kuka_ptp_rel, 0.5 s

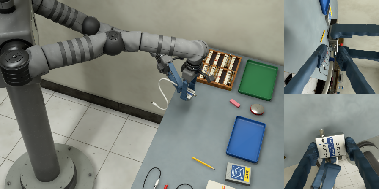R joints 90 -17 103 34 48 102 -3, 718 -220 926, -3 3 -100, -72 -70 0, 54. L joints 52 -2 -45 43 124 -54 -166, 696 -182 918, 24 -95 -20, -7 -22 97, 21. Camera 243 -1366 2241, 15 66 -74, 98 -21 2

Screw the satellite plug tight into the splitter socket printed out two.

R: PTP_REL {A1 -0.01, A2 0.04, A3 0.00, A4 -0.07, A5 0.00, A6 0.01, A7 0.02}
R: GRIP(43.7)
L: PTP_REL {A1 -0.55, A2 -0.95, A3 1.95, A4 -1.94, A5 2.53, A6 -1.23, A7 0.71}
L: GRIP(3.6)
